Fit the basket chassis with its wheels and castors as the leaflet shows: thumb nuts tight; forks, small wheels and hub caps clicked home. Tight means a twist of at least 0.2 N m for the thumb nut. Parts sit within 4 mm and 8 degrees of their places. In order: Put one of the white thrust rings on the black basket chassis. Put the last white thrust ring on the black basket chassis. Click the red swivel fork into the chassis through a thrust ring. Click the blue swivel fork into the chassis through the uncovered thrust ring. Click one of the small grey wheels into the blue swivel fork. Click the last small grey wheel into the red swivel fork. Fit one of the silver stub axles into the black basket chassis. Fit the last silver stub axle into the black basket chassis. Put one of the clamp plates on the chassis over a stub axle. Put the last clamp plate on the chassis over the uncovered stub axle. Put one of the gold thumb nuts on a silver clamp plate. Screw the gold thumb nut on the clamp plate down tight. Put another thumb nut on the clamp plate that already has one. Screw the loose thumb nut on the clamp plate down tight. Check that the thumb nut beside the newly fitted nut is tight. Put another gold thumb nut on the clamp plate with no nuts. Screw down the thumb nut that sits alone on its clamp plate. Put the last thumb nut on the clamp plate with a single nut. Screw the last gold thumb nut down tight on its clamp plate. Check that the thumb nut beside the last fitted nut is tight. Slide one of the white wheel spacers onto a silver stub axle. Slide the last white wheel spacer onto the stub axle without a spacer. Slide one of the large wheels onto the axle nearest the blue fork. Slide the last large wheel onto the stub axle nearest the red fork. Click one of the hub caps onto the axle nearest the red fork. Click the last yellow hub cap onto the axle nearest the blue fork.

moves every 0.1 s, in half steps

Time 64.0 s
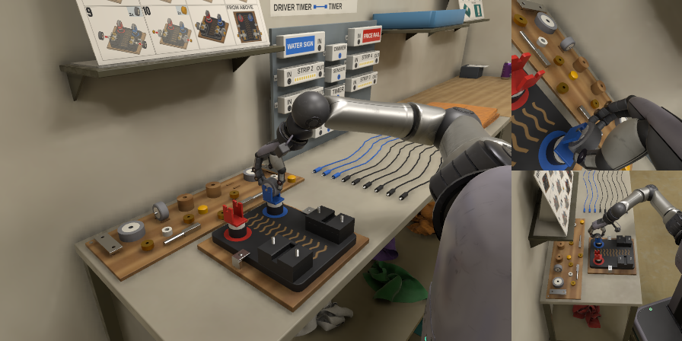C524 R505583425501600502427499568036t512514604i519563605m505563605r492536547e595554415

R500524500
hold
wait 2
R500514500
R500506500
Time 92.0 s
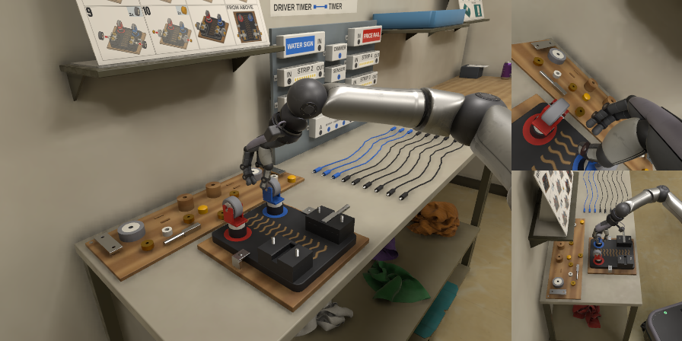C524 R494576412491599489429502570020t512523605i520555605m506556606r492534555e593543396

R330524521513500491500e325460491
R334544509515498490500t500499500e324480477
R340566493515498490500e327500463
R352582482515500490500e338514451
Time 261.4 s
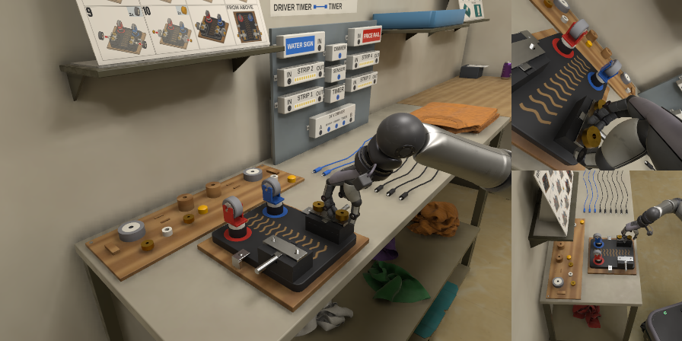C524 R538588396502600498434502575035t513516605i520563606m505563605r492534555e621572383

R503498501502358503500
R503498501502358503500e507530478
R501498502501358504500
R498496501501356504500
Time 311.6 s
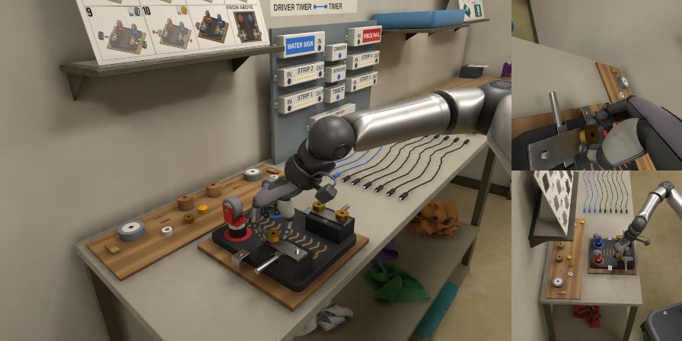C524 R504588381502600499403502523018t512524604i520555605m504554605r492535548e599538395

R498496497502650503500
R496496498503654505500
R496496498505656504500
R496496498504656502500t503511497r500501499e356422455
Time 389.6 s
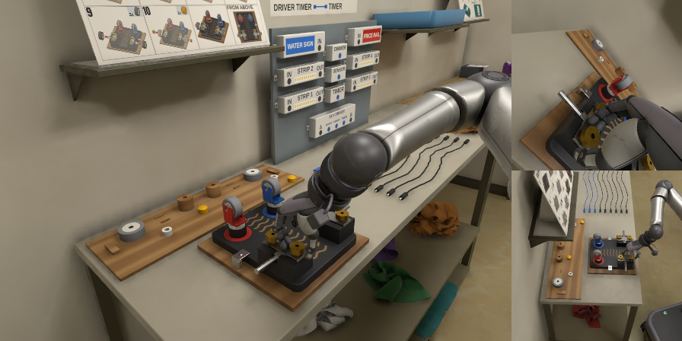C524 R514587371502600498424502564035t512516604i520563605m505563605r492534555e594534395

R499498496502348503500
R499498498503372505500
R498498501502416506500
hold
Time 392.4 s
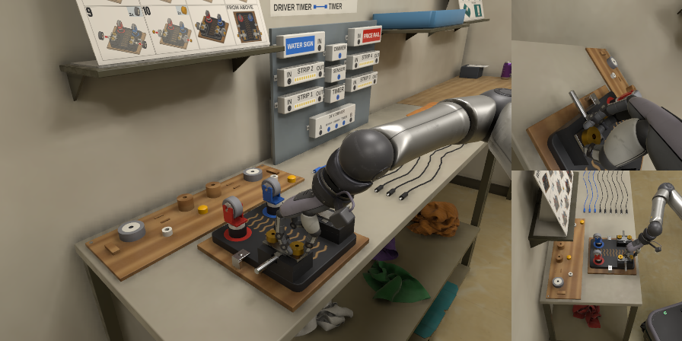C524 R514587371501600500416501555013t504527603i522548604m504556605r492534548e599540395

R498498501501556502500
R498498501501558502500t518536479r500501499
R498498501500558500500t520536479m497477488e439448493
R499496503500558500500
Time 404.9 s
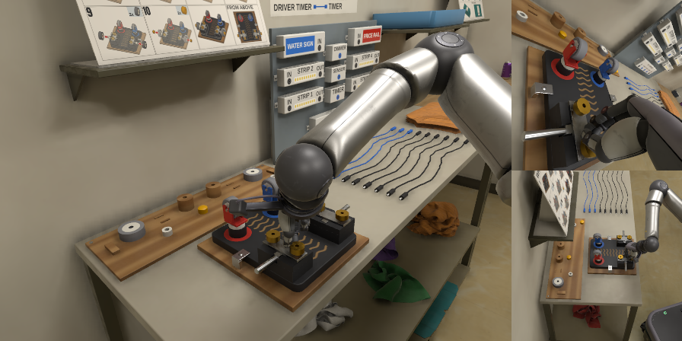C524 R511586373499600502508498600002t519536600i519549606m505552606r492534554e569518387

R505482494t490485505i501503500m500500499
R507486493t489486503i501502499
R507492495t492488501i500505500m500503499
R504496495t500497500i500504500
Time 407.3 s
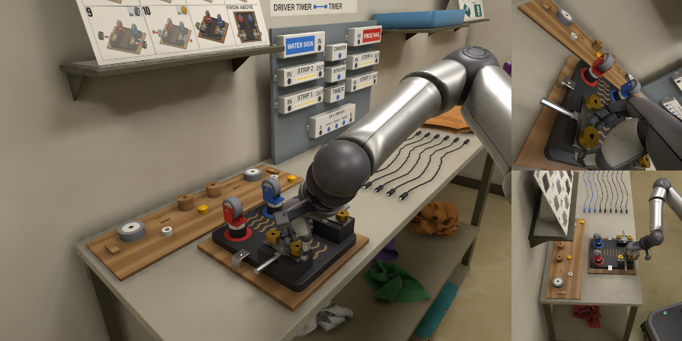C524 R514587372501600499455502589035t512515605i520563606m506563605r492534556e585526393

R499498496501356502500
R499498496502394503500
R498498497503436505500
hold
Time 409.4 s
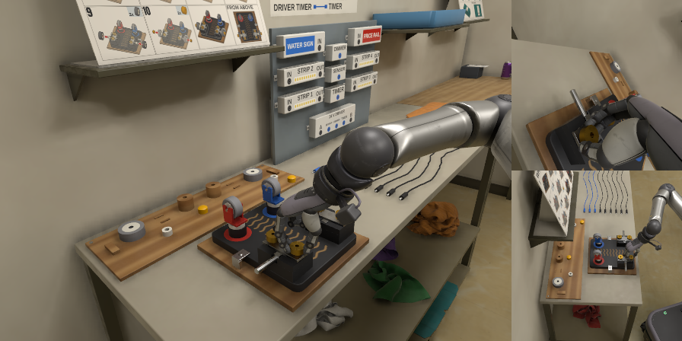C524 R514587371501600500412501548016t511525604i523553605m507555604r492534552e602543395

R498498497501550502500t507537479i494479491m497481491r500500498
R497498495501552502500i491484493r500500498e451444499
R496498498501554502500
R497498502500556500500t513536479i494482492m504480490r500500498
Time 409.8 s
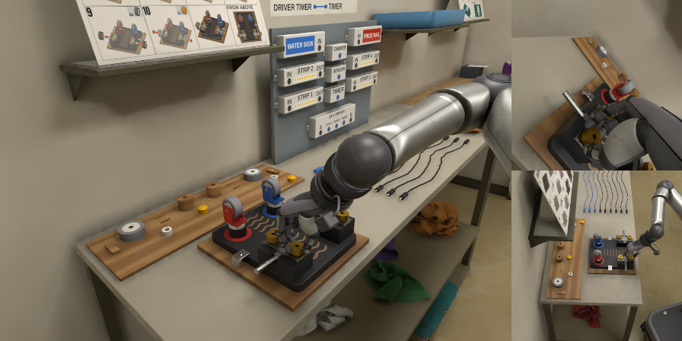C524 R513587370500600500427500569014t504527603i519551605m498555605r492534550e595534394

R502498506500558500500
R502498503500556500500
R502498499502556499500t518538479m500481490r500501498
R501498497502556499500
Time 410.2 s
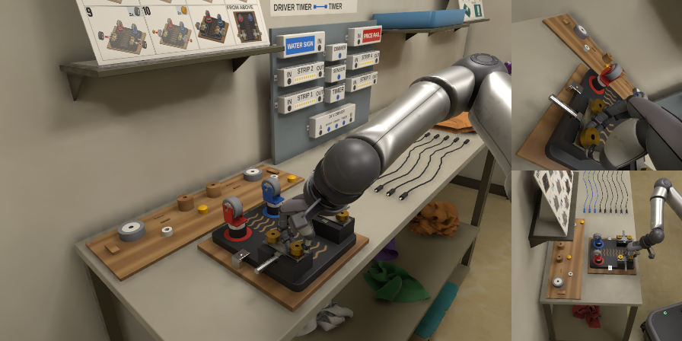C524 R513587371500600500451500587015t502526602i518551605m505554605r492534548e586526393

R502498499502554499500t521538478
R503498498500540500500
hold
R503496498t525537478i498481491r500501500
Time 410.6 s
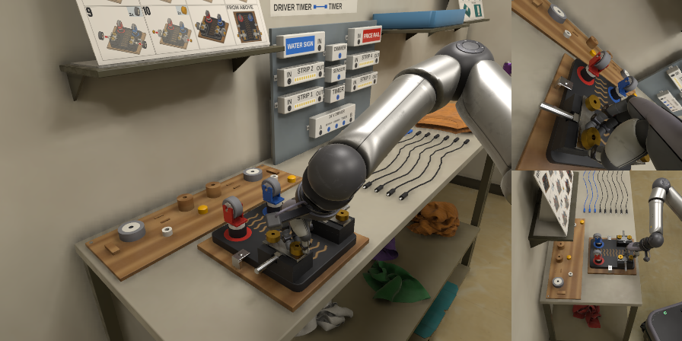C524 R513587371500600500470500595012t499528601i519551605m501553604r492535547e579522391

hold
hold
hold
Rt525538477m504483492
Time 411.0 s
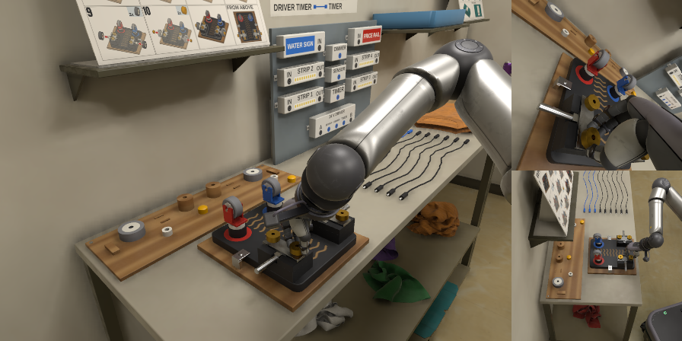C524 R513587371500600500473500596014t501527602i516553605m501553604r492536547e579521391

Rt514521493i500489496m503491496
Rt499500500i500499500m498499500
Rt494498499i501500500m494502500
Rt495497499i499501499m497504500
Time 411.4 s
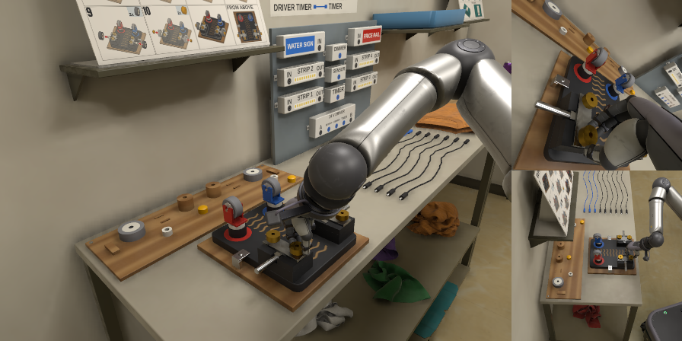C524 R514587372500600500474500596016t504526603i516556606m503552604r492536547e579521391

Rt498497499i499501499m498505500
Rt503490501i500506500m500509501r500499502
Rt507491502i502509500m502509501r500499504
Rt509494502i503507500m503505501r500499504
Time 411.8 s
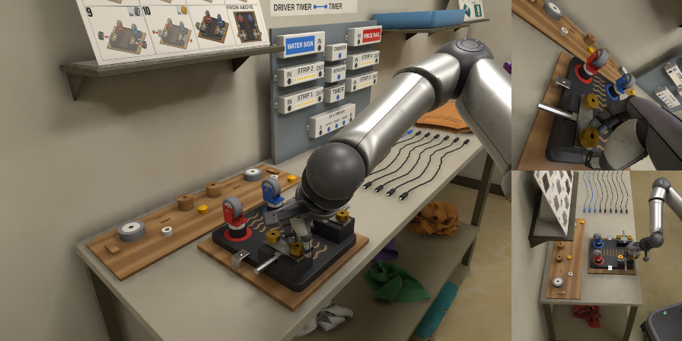C524 R513587371500600500474500596032t504517603i516562605m501562605r492535549e578521390

Rt508498501i503501500m503501500r500499505
Rm503499500r500499504
R499490498t503500500m502500500r500499504
R499470498500498500500i501499500e512500499
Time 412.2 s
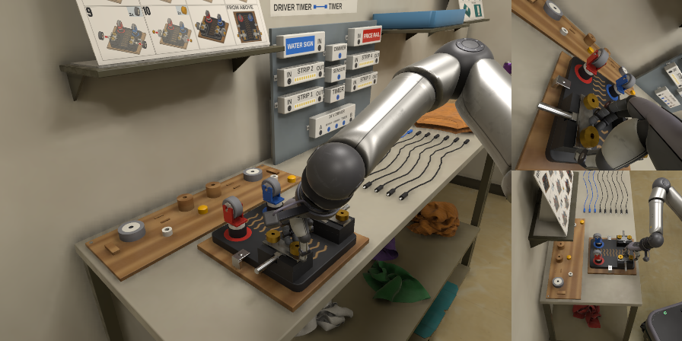C524 R513587371500600500474500596035t511515604i519563605m504563605r492534554e579521390

R493460505500482500500e529508504
R486464512500458500500e549526512
R477476523500430500500e568550519
R470488530500410500500
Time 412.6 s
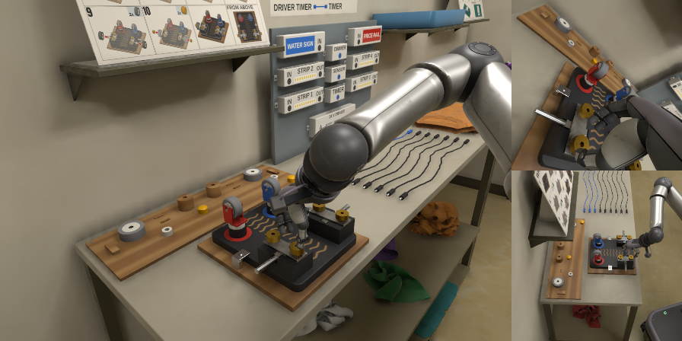C524 R512582373501600500457501590035t512515604i520563605m505563605r492534555e585524392

R466494535500396500500
R464498536501390502500
R468504534501400502500
R472514526502422503500
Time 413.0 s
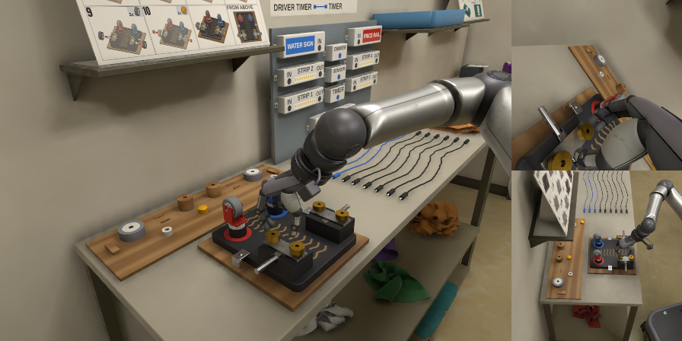C524 R507581378501600499420502560035t512515604i520563605m505563605r492534555e596535395

R482526517501448502500
R491534508
R497530502
hold
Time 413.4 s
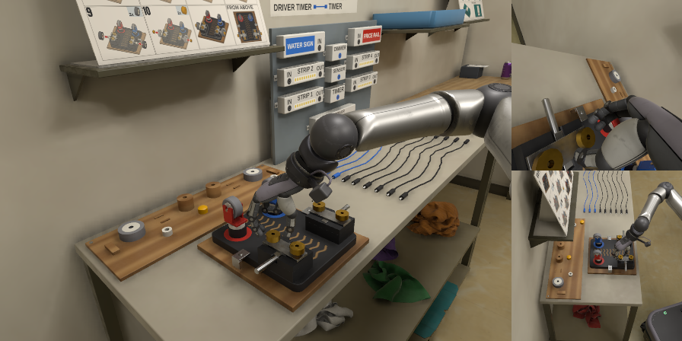C524 R504586381501600499406501534035t512515604i520563605m505563605r492534556e598540395

R499510498
hold
hold
hold
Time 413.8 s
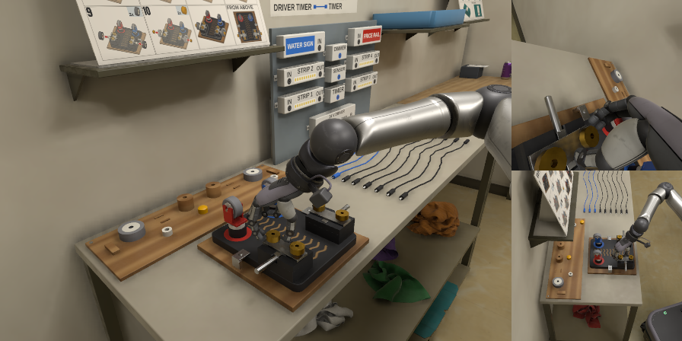C524 R504587381501600499406501534035t512515604i520563605m505563605r492534556e598540395

R499498498503500501500
Rt501504500i500496500m500496500
R499498498503498501500t501510500i500495500m500495500
Rt500504500i500495500m500495500
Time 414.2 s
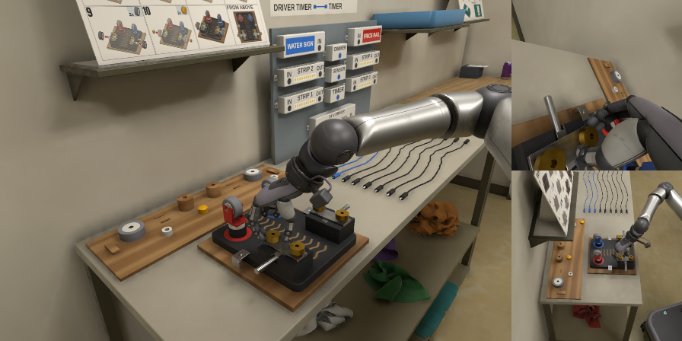C524 R504587381500600501406500533026t513521604i520559605m505559605r492534556e598540395

Rt500504500i500495500m500495500
Rt500503500i500495500m500495500
hold
Rt500506499i499497499m500497499
Rt502521492i498490496m500490495r500500498
R499498498500502500500t504534484i498484494m499484492
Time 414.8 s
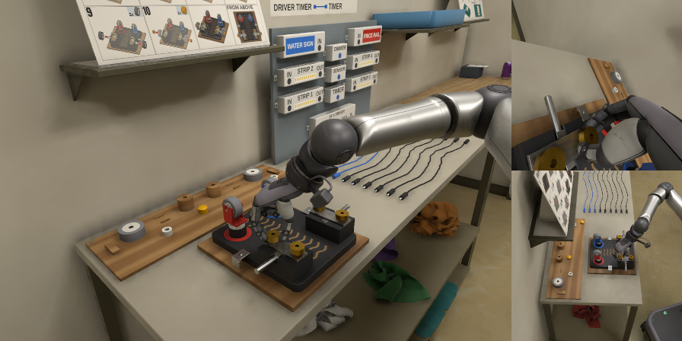C524 R504587381500600501406500533019t513523604i520554605m505555605r492534555e598540395

R499498498500516500500t505537480i498482493m499481491r500500497
R499498498501530502500t505538479i497481492m499480490
R497498499501540502500i496481492r500500498
R496498498500546500500r500500498
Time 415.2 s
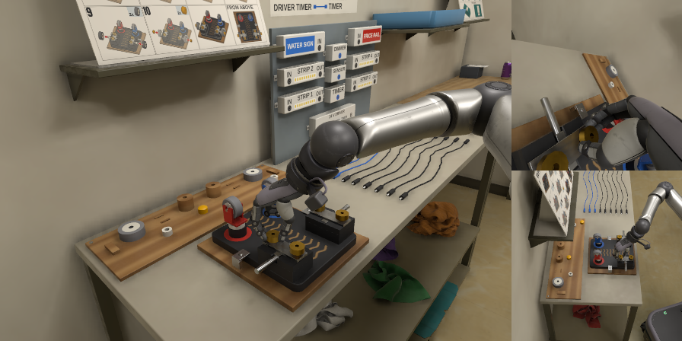C524 R504587381500600501410500544017t511525604i520552605m508555605r492534552e597538395

R499498498500548500500m496479490r500500498
R500498500500548500500t508533484i497486495m495482492r500500498
R501498502501550502500t510532485i498488496r500500498
R499498503501550502500t512535482i497485494m502482491r500500498e461470495
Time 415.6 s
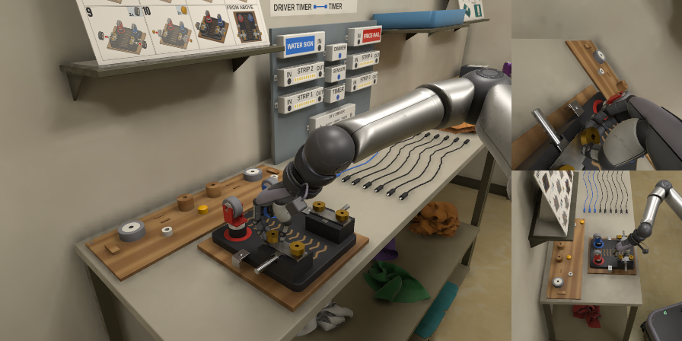C524 R504587380500600500422500562015t507525603i520551605m503554605r492534550e591533394

R499498503500550500500t513538478i497483492m501480489r500501498
R501498502500550500500t514538479i496483492m500479489
R500498500500550500500t516538479
R501498502500550500500i495485493m499478488r500501499
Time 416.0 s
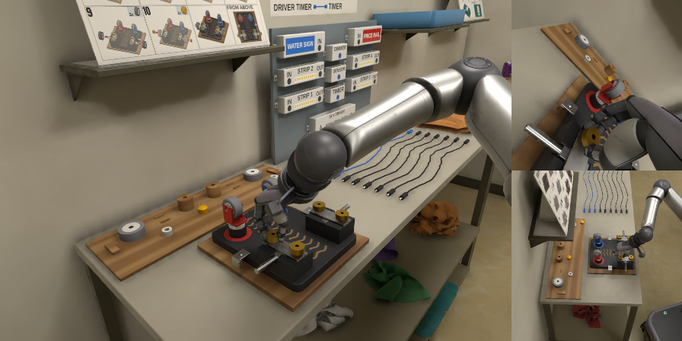C524 R503587380500600500440500580013t504526603i522549604m503555605r492535548e585528393

R502498503500552500500t520537478
R504496502500552500500
R502496499500552500500
R501496497502548499500t522537478i496483492r500501500
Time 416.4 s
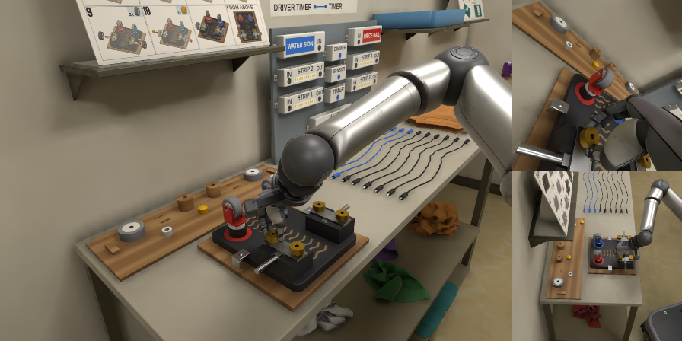C524 R504587381499600500467500594013t502527602i521550604m508554605r492535547e577523391

R501496497502536499500e466490492
R501496497t524537478i496483492m496477488
hold
hold
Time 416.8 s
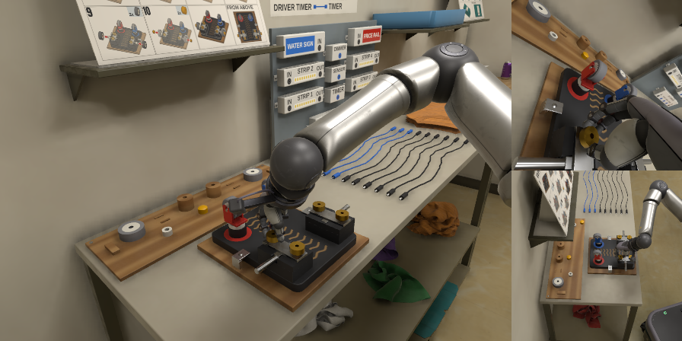C524 R504587381500600501481499598008t502529602i525548604m504551604r492536547e574522390

R495496496t523535478i491482490m500482490
Ri490479489m501484491
Rt517528486i490480490m501487493
Rt507510497i498492497m498494497
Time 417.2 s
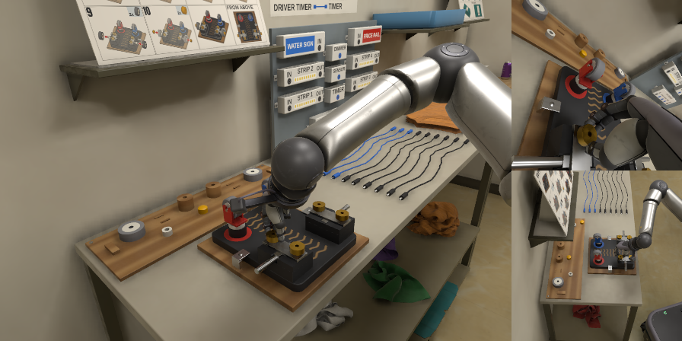C524 R505587382500600501482499598010t505529602i521553605m508550604r492536547e574522390

Rt498500499i505497499m496501500
Rt499499500i504499499m497503501
Rt500498500i502500499m499503500
Rt502497500i502503499m499503500
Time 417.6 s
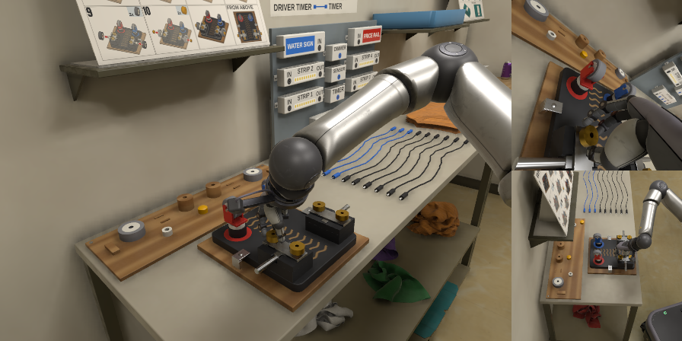C524 R504587381500600501482499598014t501526602i526552604m503554605r492536547e573522390

Rt507488502i500510501m500511500r500499504
Rt511487502i498510501m501512500
Rt510491502i495507501m502509500r500499504
Rt505498500i495503500m502500500r500499504
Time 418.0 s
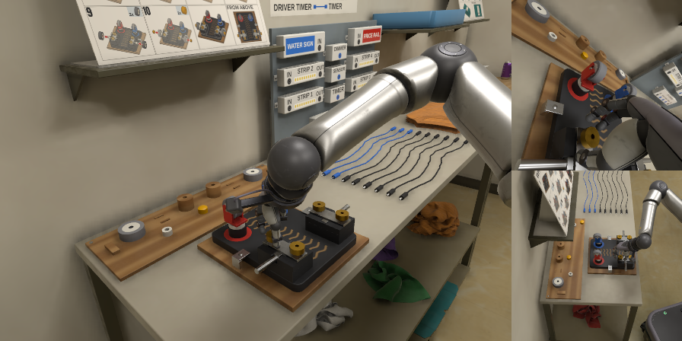C524 R503587381500600501482499598037t511514604i525562605m504566605r492535551e573522390

R501496497t501501500i496501500r500499504
R501476497i497501500
R501452497
R499430498
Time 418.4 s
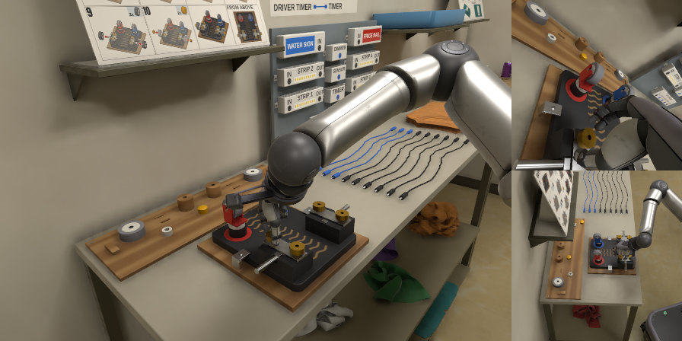C524 R504586381500600501482499598036t512515604i521563605m505563605r492534555e574521390

R501422497r500500501
R501440497
R501464497
hold
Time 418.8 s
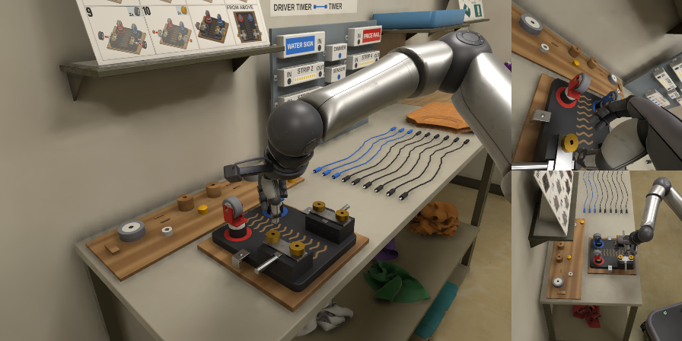C524 R504575381500600501482499598036t512515604i520563605m505563605r492534555e576518388

hold
hold
hold
B504499500
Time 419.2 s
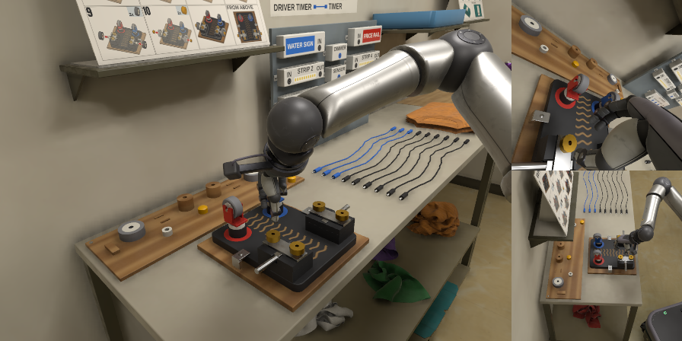C524 R504574381500600501482499598036t512515604i520563605m505563605r492534556e576518388

B516497500
B532493500
B544491500
B546490500
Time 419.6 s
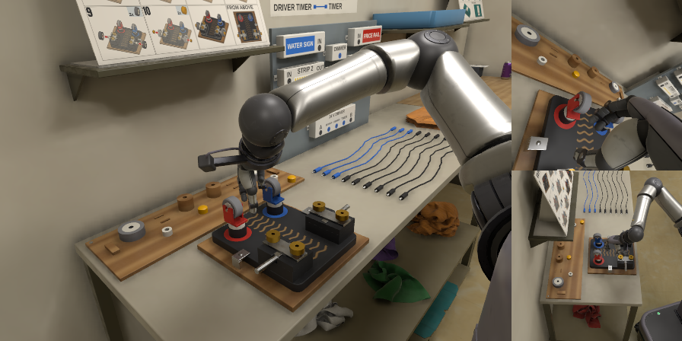C524 R492574390500600501482499598035t512515604i520563605m505563605r492534556e566518395

B540492500
B527495501
hold
hold
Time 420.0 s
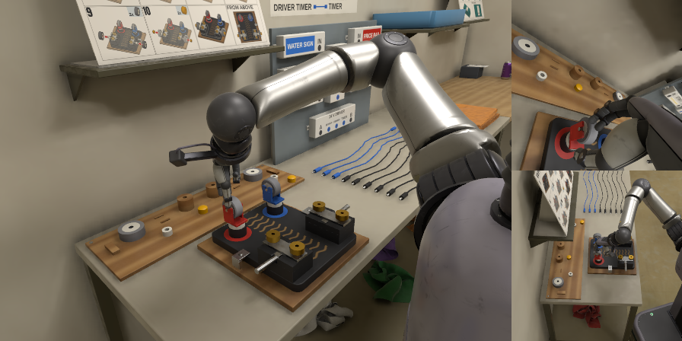C524 R483575395500600501481499598036t512515604i520563605m505563605r492534556e556518403

hold
hold
hold
hold
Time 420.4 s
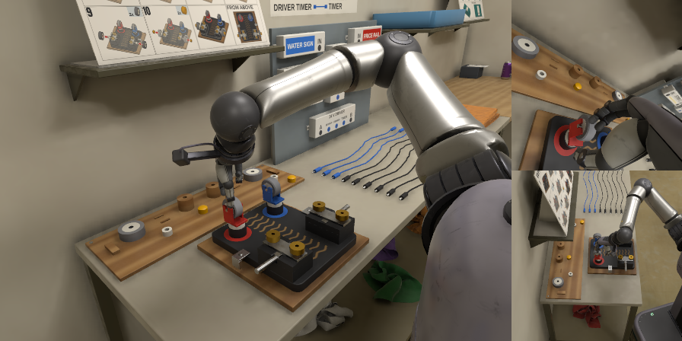C524 R484574395500600501482499598036t512515604i520563605m505563605r492534556e557518402

R501498497
hold
hold
hold
R473500511500482500500
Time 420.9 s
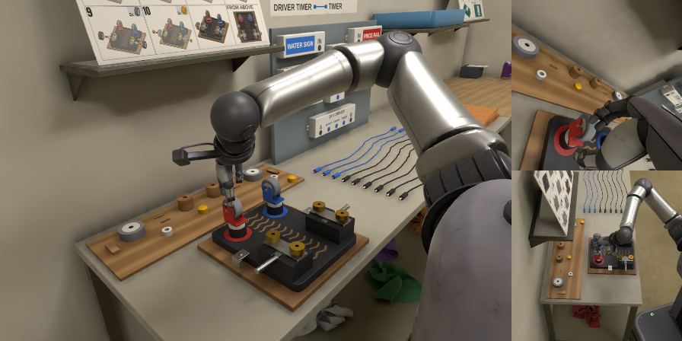C524 R484574395500600501481499598036t512515604i520563605m505563605r492534556e557518402

R445504526500464500500
R410522542500442500500t501506500i500498500m500498500r500500499
R387540555500426500500t501500500i500501500m500501500r500499500
R373554562500416500500t501507499i500497500m500497499r500500499e457540512
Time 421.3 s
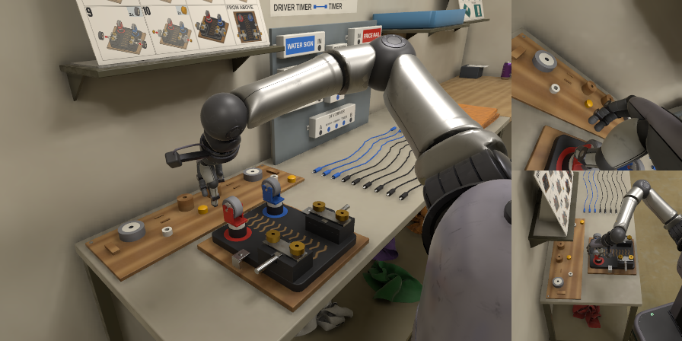C524 R475576399500600500463500593032t513518604i520562605m505562605r492534555e554520403

R368562566500412500500t500499500i500499500m500499500r500500501e447548512
R371564563501412502500
R382566558501420502500
R413566542501440504500
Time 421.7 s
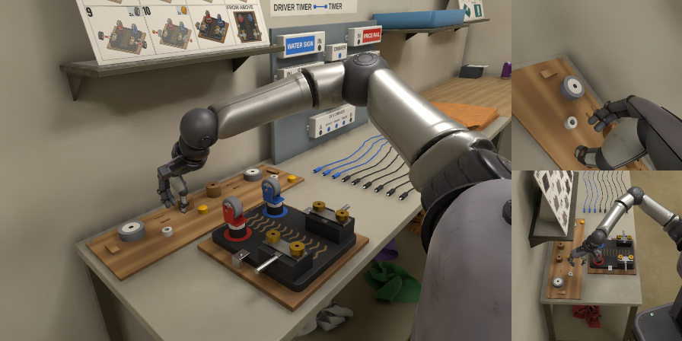C524 R453587409502600499422502563031t513518604i520561605m505561605r492534556e545527404

R448564526501464504500
R475546512
hold
R497510499
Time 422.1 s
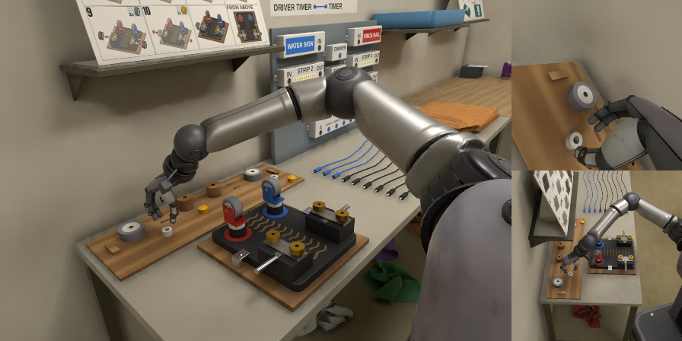C524 R446595413501600500413501550032t513517604i520561605m505561605r492534556e540531404

hold
hold
hold
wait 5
R502510496502498499500
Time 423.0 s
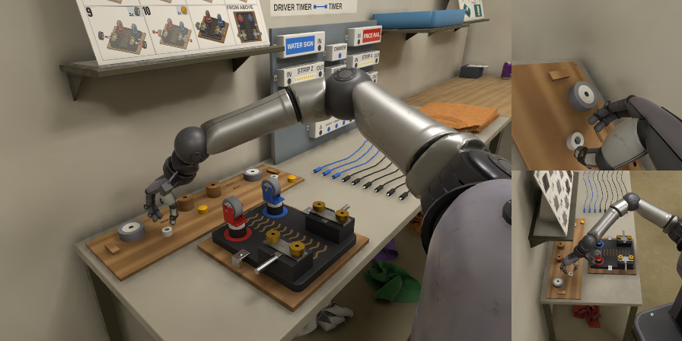C524 R446596413500600500413500550032t513517604i520561605m505561605r492534556e539531404

R502524496
R502536496
R502538499
R502528499
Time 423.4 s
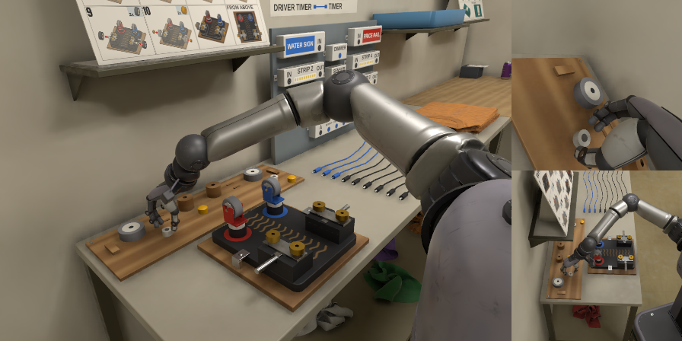C524 R447600413501600500413500549032t513517604i520561605m505561605r492534556e539533404

hold
R501504497
Rt500503500i500497500m500497500
Rt500504500i500496500m500496500
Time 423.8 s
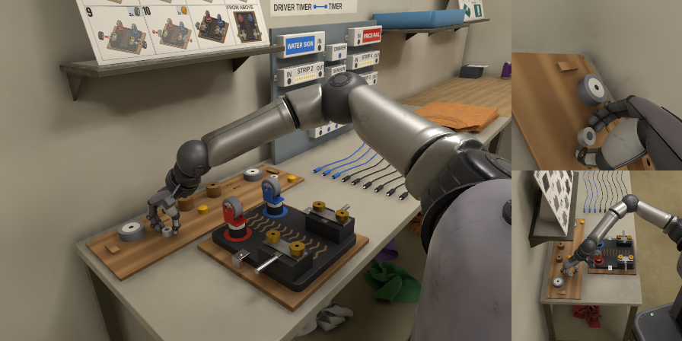C524 R447602413501600500413500549031t513518604i520561605m505561605r492534556e538533404

Rm500496500
Rt500503500i500496500m500496500
Rt500503500i500496500m500496500
Rt500503500i500496500m500496500
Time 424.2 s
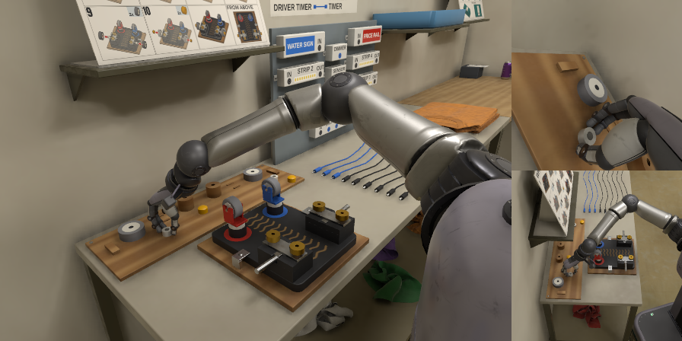C524 R447602413501600500413500549021t513522604i520555605m505555605r492534556e538533404

Rt500503500i500496500m500496500
Rt500503500i500496500m500496500
Rt500499500i500498500m500495500
Rt500503499m500499499r500500499
